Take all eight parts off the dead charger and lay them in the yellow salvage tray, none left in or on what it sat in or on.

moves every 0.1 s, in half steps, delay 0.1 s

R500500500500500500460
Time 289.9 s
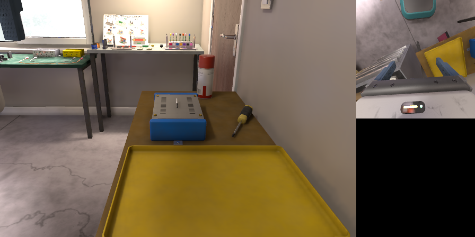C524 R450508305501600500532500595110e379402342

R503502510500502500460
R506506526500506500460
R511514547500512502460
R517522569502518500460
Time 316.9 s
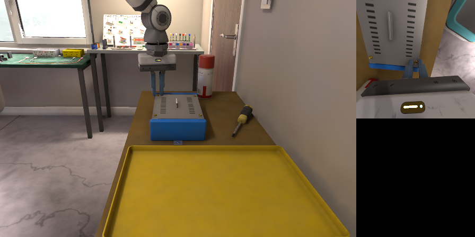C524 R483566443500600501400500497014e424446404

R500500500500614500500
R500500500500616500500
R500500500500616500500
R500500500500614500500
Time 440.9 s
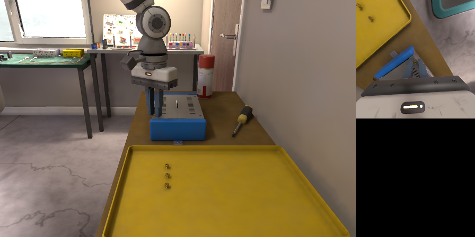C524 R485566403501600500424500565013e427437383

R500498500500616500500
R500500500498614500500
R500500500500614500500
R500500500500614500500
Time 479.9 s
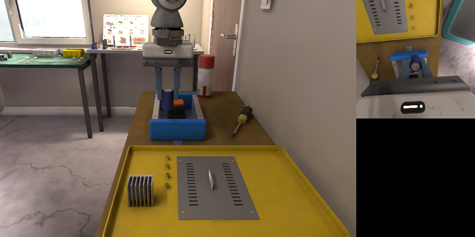C524 R492551388500600501400500497028e425430373

R474500392
R476500391
R476504393
R477518401
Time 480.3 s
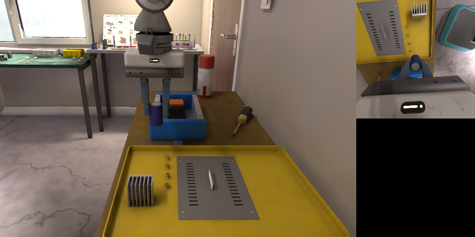C524 R487552365500600501400500496028e422426361

R480538415498502500500
R486558437
R489568461
R495558480500500500500
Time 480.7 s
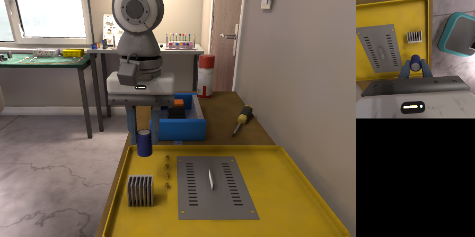C524 R484561352500600500400500497028e425428354

R499540492
R500520498
hold
hold
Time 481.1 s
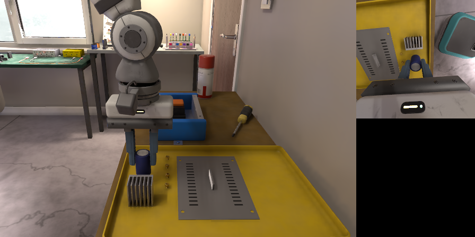C524 R484568350500600500400500497028e430434353

hold
R500508502
R500520502
R500524500
R500522500
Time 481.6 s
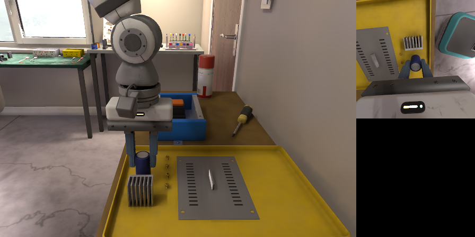C524 R484571350500600500400500497028e431436353

R500518500
R500512500
R500506500
hold
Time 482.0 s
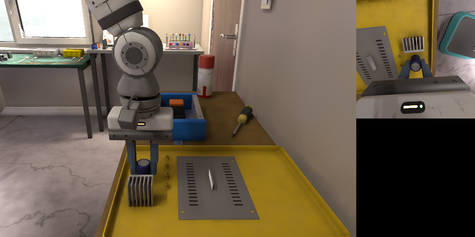C524 R484575350500600500400500497028e433438353

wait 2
R500500500
R500502500
R500506500
R500500500
hold
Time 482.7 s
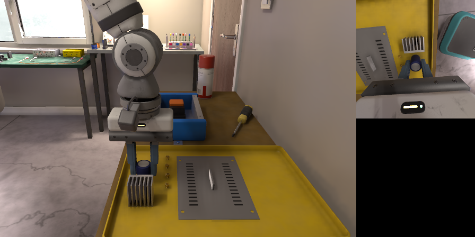C524 R484575350500600500400500497028e433438353

hold
hold
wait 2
R498500500500500500514
hold
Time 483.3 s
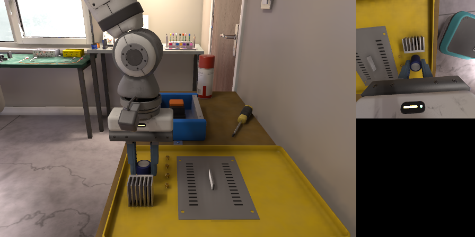C524 R484575350500600500400500497028e433438353

hold
hold
hold
hold
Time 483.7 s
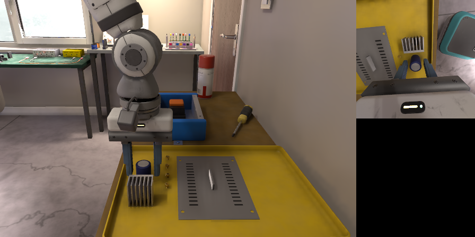C524 R484575350500600500400500497042e433438353

R500494500500500500522
R500480500
R500460500
R500440504
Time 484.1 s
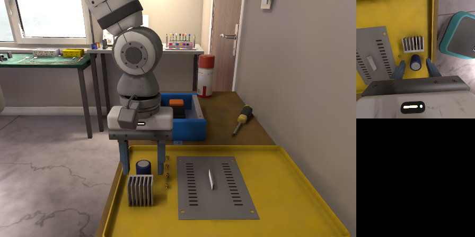C524 R484573350500600500400500497060e432437353

R503430512
R506436534
R510452557
R514472583
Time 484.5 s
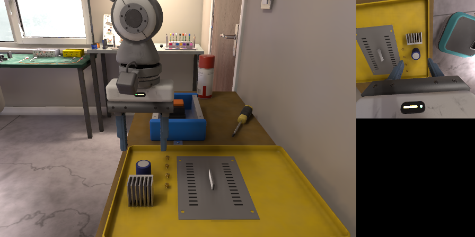C524 R484560353500600500400500497064e425429355

R517488601
R518498609
R520500611
R518500609
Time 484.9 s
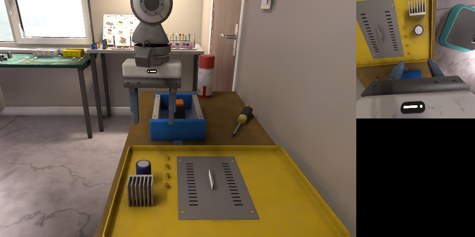C524 R488556376500600500400500497064e425430369

R518500609
R518500609500498500500
R520500611
R520500609
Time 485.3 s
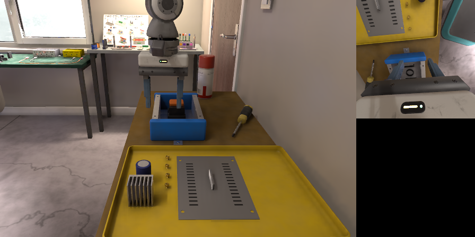C524 R492556399500600499400500497064e427436381

R520500609
R520500609
R518506607
R515516595
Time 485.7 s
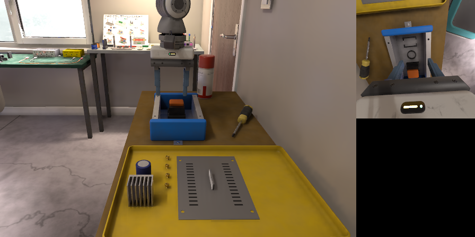C524 R496557422500600499400500496064e429444393

R513524577
R509528547
R504526524
R500514506
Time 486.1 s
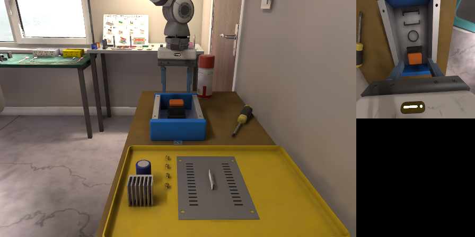C524 R499561436500600499400500496064e430451399

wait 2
R500500500
hold
R500500500
R500500500
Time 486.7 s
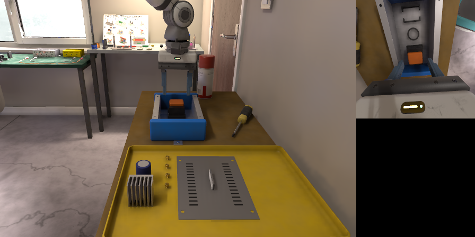C524 R499563437500600500400500496064e431453400

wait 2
R500512498
R500526496
R500540498
R498546498
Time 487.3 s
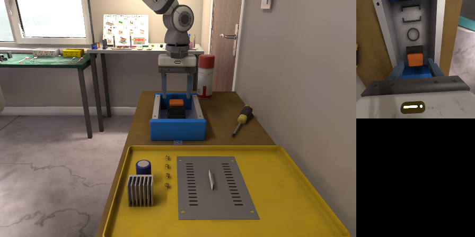C524 R499568436500600500400500496064e432456400

R498540500
R500530500
R500514500
hold
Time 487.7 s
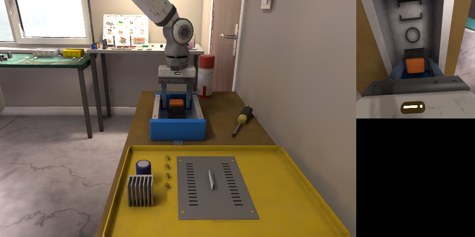C524 R499574437500600500400500496064e433460401

R500500500
R500500500500500500460
R500500500500500500460
R500500500500500500460
R500500500500500500460
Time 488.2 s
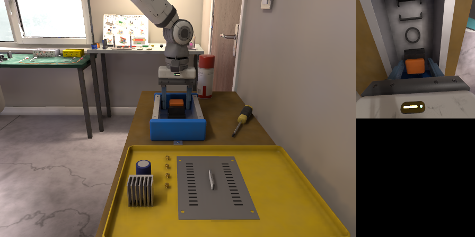C524 R499575436500600500400500496058e434460401

R500500500500500500460
R498500500500500500490
R498500500500500500490
R500500500500500500490
hold
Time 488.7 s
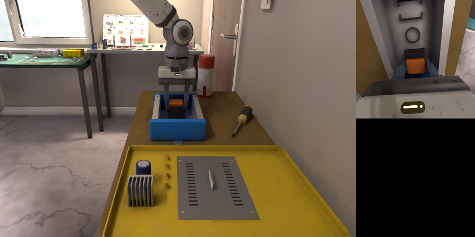C524 R499575437500600500400500496049e433460401

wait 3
R500490500
R498480500
R500464500
R500448500
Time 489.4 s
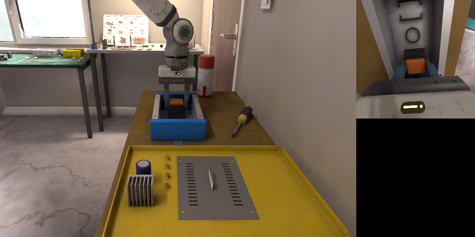C524 R499573436500600500400500496049e433459401

R500424500
R500414498
R497418486
R492434467
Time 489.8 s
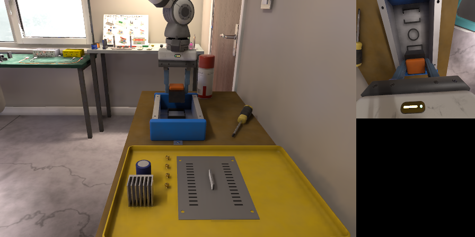C524 R499557436500600500400500496049e429449398

R486454439
R480470415
R475484402
R477490397
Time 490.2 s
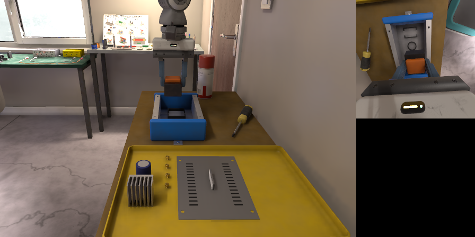C524 R496552422500600500400500496049e427441392

R477494395
R474494394
R474494394
R474494394
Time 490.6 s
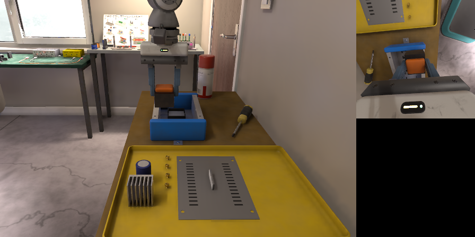C524 R490552397500600500400500496049e423430378

R477496395500502500500
R477500397
R477516407
R480534419
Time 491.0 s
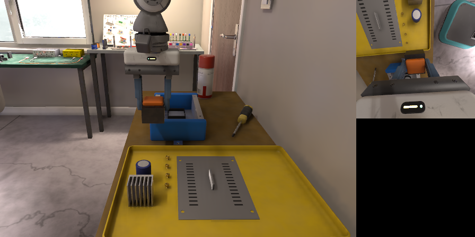C524 R486553378500600500400500497049e422427369

R486552443
R491560465
R495552484
R498534494
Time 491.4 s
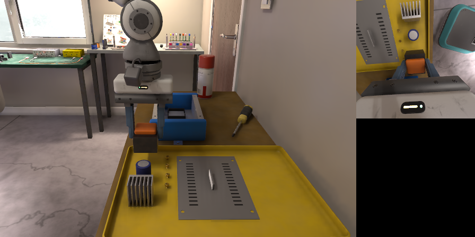C524 R483566367500600500400500497049e428432362

R500512500
hold
R500492500
hold
hold
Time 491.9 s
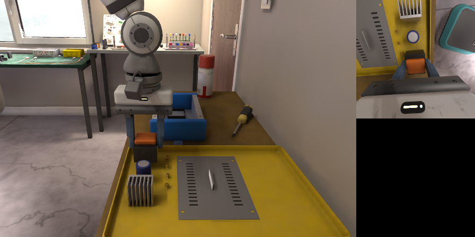C524 R483569366500600500400500497049e429434363

hold
hold
R498492500
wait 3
R500504502
R500516502
R500522500
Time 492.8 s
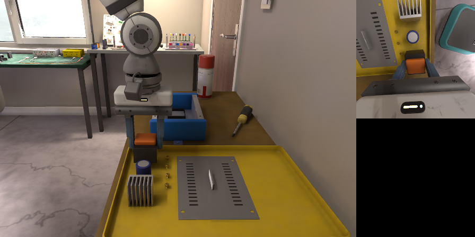C524 R483570367500600500400500497049e430434363

R498520500
R498512500
R500506500
R500500500
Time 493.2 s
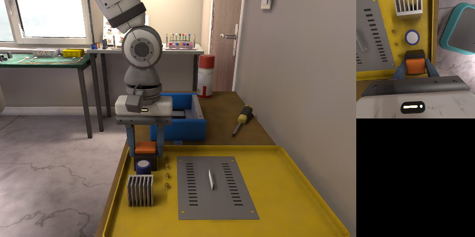C524 R483575367500600500400500497049e432438363

hold
hold
R500494500
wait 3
R500500500500500500514
hold
hold
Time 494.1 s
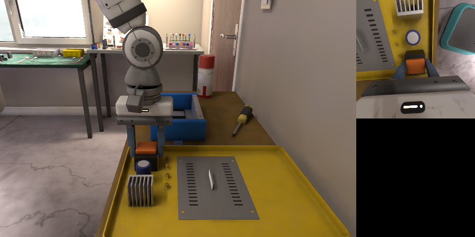C524 R483575367500600500400500497052e433438363

R498500500
hold
R498488500
R498474500
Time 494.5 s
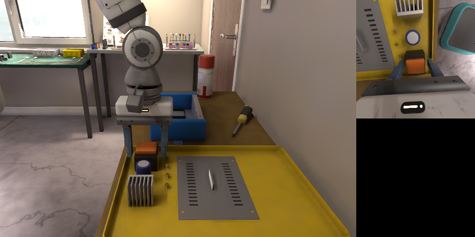C524 R483575367500600500400500497063e433438363

R498448500
R498424500
R500410500
R500410500
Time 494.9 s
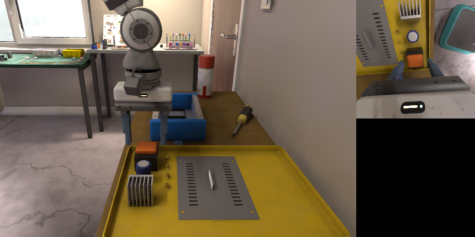C524 R483565367500600500400500497063e427431363

R500426500
R500448500
R500472500
R500490500
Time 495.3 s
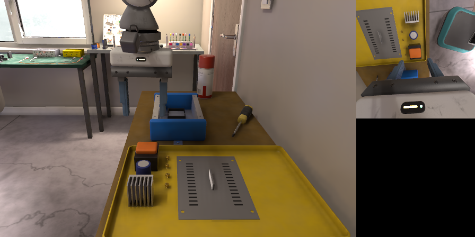C524 R483548367500600500400500497063e418423362

hold
hold
hold
R500498500
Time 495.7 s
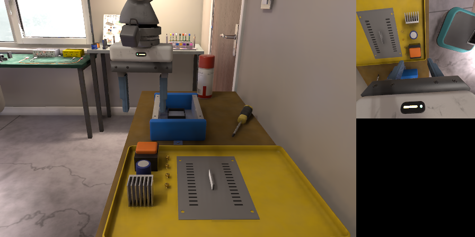C524 R483548367500600500400500497063e418422362

hold
hold
hold
hold
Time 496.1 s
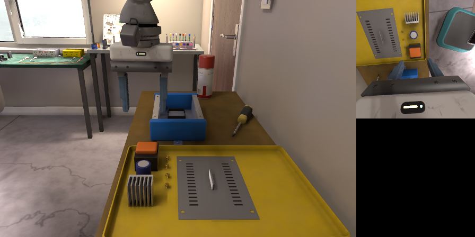C524 R483548367500600500400500497063e418422362

hold
hold
hold
hold
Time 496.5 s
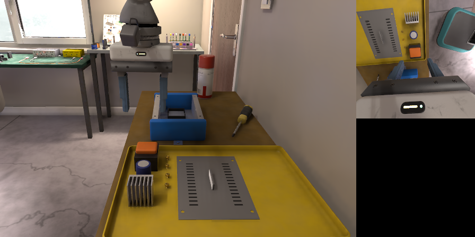C524 R483548367500600500400500497063e418422362

done
